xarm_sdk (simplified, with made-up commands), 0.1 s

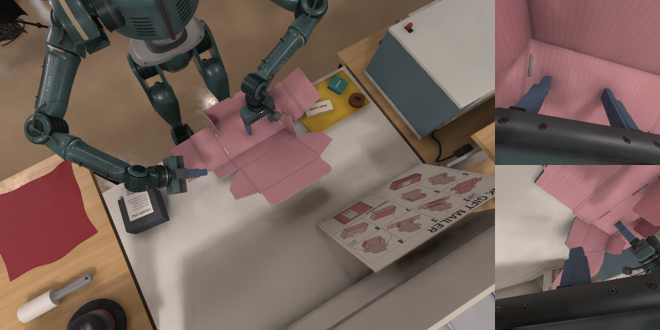R 528 -119 938, 14 78 -61, -90 36 25, 0. L 449 137 876, 15 1 -99, 8 -100 0, 79. Base. Camera 845 -88 1826, -29 11 -95, 48 87 -4
right.set_servo_cartesian([528.1, -118.8, 938.2, 157.9, 48.6, -128.6])
right.set_gripper_position(0)
left.set_servo_cartesian([449.3, 137.4, 876.1, 179.8, -8.8, 4.5])
left.set_gripper_position(614)
base.move(0.0, 0.0, 0.0)

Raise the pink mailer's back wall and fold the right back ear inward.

right.set_servo_cartesian([571.5, -113.8, 917.9, 150.9, 50.0, -137.3])
right.set_gripper_position(1)
left.set_servo_cartesian([447.3, 139.9, 864.1, 179.2, -8.2, 4.5])
left.set_gripper_position(617)
